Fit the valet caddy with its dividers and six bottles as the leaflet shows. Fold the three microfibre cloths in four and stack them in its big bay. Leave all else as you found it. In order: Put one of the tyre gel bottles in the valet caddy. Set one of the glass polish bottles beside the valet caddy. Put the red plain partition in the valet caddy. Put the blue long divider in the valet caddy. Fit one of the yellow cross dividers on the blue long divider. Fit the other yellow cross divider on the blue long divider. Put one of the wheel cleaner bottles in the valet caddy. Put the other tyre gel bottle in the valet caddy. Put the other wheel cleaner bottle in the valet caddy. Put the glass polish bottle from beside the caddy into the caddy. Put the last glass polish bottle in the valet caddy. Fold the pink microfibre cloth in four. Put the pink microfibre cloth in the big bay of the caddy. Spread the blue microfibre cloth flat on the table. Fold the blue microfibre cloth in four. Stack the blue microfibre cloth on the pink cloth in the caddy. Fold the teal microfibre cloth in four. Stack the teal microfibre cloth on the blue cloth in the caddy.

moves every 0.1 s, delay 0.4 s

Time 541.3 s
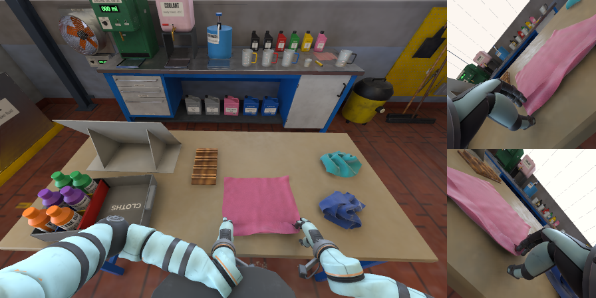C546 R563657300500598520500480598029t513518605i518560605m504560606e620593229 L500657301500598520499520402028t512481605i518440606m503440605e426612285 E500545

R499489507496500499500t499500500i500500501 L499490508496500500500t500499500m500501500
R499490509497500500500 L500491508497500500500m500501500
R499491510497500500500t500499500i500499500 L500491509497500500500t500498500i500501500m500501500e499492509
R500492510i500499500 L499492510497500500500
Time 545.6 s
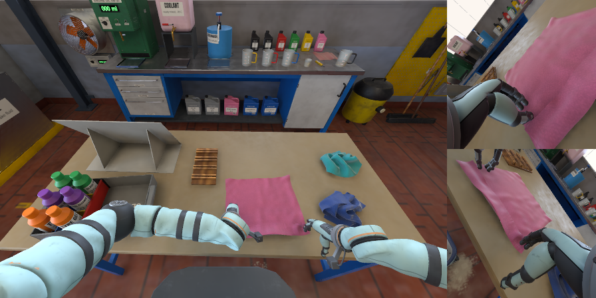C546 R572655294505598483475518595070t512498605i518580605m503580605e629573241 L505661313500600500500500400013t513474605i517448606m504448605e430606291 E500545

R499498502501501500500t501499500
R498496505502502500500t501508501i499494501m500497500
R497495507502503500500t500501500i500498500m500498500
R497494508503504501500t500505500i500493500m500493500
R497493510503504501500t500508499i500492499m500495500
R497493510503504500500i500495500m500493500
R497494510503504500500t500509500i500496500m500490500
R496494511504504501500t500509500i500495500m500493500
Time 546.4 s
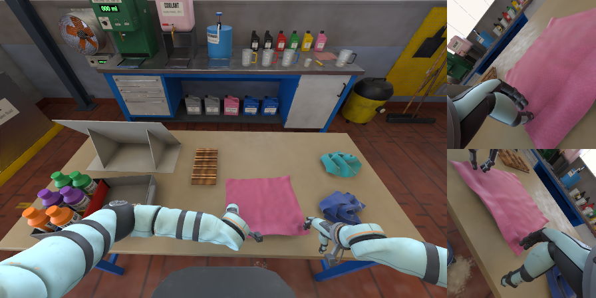C546 R571654296504599485478516596063t513502605i518577606m503579605e629574242 L505661313500600500500500400013t513474605i517448606m504448605e430606291 E500545

R497495511504504500500t500509500i500490500m500494500
R497496511503504500500t500504500i500494500m500495500
R497497511503503500500t500503500i500495500m500495500
R497499511503503500500t500504500i500494500m500495500
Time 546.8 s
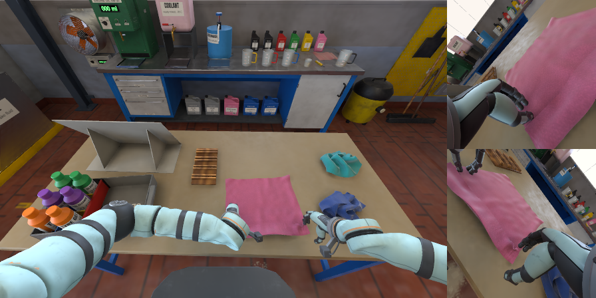C546 R570652302502599490485510598046t513511605i518570606m503568605e628577242 L505661313500600500500500400013t513474605i517448606m504448605e430606291 E500545

R497500512503503500500m500495500
R497501512502503500500t500505500i500494500m500495500
R497502511502503500500t500505500i500495500m500495500
R497502511502502500500t500505500i500495500m500495500
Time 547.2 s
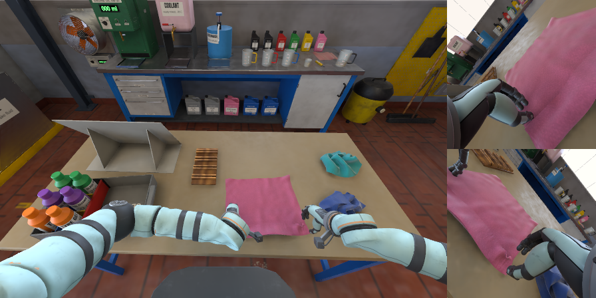C546 R569651307501600494489506599034t513517605i518562606m503563605e627580243 L505661313500600500500500400013t513474605i517448606m504448605e430606291 E500545

R497504509502502500500t500505500m500495500
R497507507502502500500t500509498i500493498m500496499
R498509504502501500500t499502500i500499500m500498500e496507503
R499510502 Le501497503
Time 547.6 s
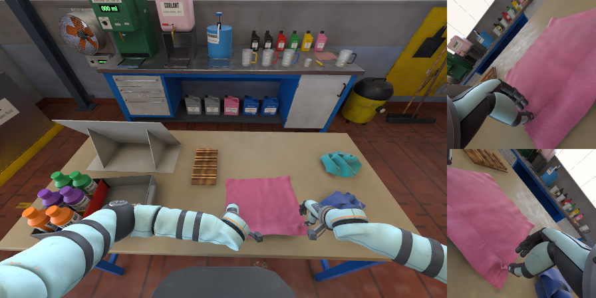C546 R568652313500600497494503600022t513522605i518555606m503557605e624585245 L505661313500600500500500400013t513474605i517448606m504448605e430606291 E500545

R499510500
R499508499t500499500i500501500 L499499500
R499506499
R499504499
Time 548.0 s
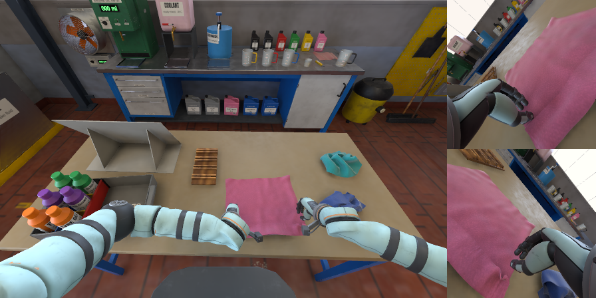C546 R567656316500600500496500600010t513528604i518550605m503552605e622589247 L505661313500600500500500400013t513474605i517448606m504448605e430605292 E500545

hold
hold
hold
R499499499
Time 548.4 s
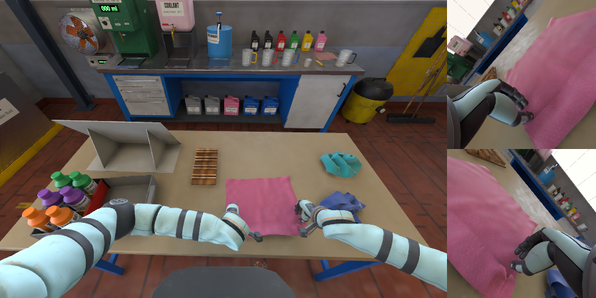C546 R567660317500600500496500600012t513527605i518551605m503552605e621591247 L505661313500600500500500400013t513474605i517448606m504448605e430605292 E500545

R499500499 L499499499
L499500499
R499500499
hold
L499500499
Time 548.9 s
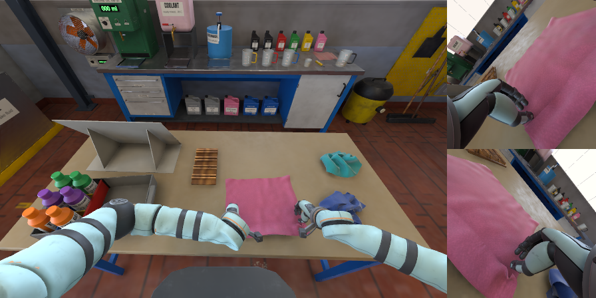C546 R567661317500600500496500600012t513527604i518552605m503552605e621592247 L505661313500600500500500400013t513474605i517448606m504448605e430605292 E500545

Rt500497500i500504500m500503500 Lt500502500i500498500m500498500
Rt500496500m501504500 Li500497500m500497500
Rt500496500i500504500 Lt500503500
Rt500496500i500503500m500503500
Rt500496500 Lt499503500i500497500m500498501
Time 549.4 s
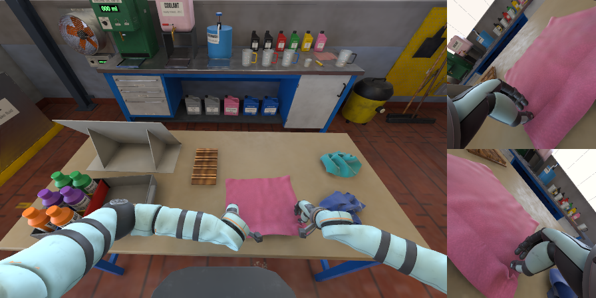C546 R567661317500600500496500600012t513527604i518552605m503552605e621592247 L505661313500600500500500400013t513474605i517448606m504448605e431605292 E500545

Rt500496501
R499500500t500493501i500506501m500505501 L499500500t499506499i501494499m500495500
Rm500506501 Lt500506500i501495500m500494500
Rt501493501i500506501 L499499500t500506500i501495500
R500499499 Li500499501m500495501
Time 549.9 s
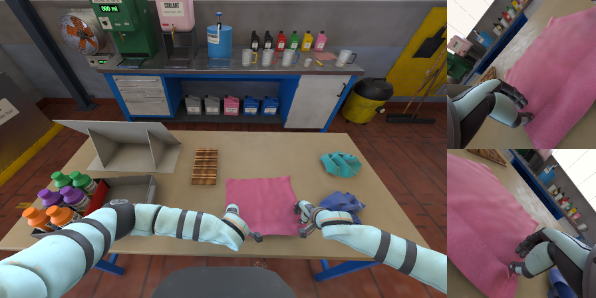C546 R567661317500600500496500600018t513524604i518555605m504555605e620592247 L505661313500600500500500400016t513475605i517446605m504446605e431605292 E500545

Rt501491500i500507500m500506500 Lt500507500i500496500m500493500
R499500500t500492500i500506500m500506500 L499500500i499497500m500494501
Rt500493500i500505500 Lt500502500
Lt500499500i499499500
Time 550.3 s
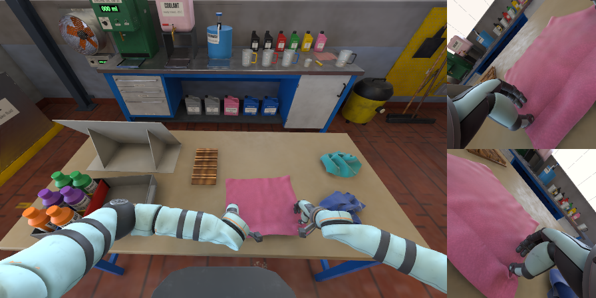C546 R568661317500600500496500600024t512522604i518557605m504558605e621592247 L505662313500600500500500400025t512479604i518441605m504442605e431605292 E500545

Rt500507499i500497500m500499500 Lt501489499i500506500m500502500
Rt501520496i500488498m500494499 L499499500t502479495i500513497m500506498
Rt503532489i500480494m500489497 Lt503473491i500518495m500509498
Rt503530488i499480493m500489497 Lt502483495i500512497
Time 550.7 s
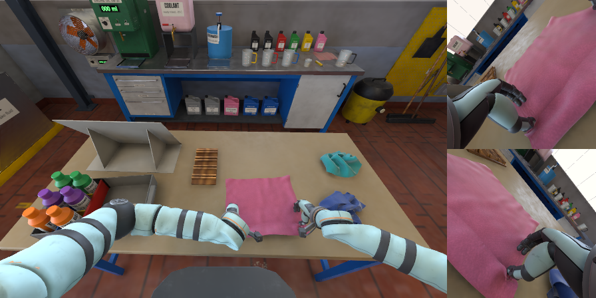C546 R568661317500600500496500600035t513515604i518563605m503564605e620592247 L505662314500600500500500400033t512484604i518439605m504438605e431605292 E500545

R499498499t502516492i499489496m500494498 Lt500494498i500504499m500503500
R499496499t500498501i500501501m500502501 L499496498t499508503i500494502m500497501
R499496499t499483505i501510503m500509503 L499496499t498519505i500487503m500492502
R499497499t499477506i501513503m500510503 L499497499t499522505i500485503m500491502
